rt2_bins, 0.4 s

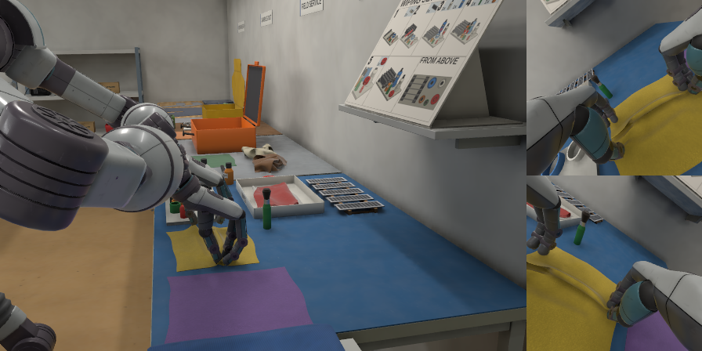R 583 -116 22, 1 0 -100, 100 4 1, 0, tips 21 46 154, 30 64 155, 6 64 155. L 558 81 43, 1 0 -100, -100 -4 -1, 44, tips 21 -26 153, 30 -90 155, 6 -91 155. Base. Camera 512 -1118 455, 16 96 -25, 99 -17 -2

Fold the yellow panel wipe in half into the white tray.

0 128 128 128 128 128 128 255 128 128 128 128 128 128 128 128 128 130 127 117 128 128 128 160 128 128 128 128 128 128 128 128 128 128 128 128
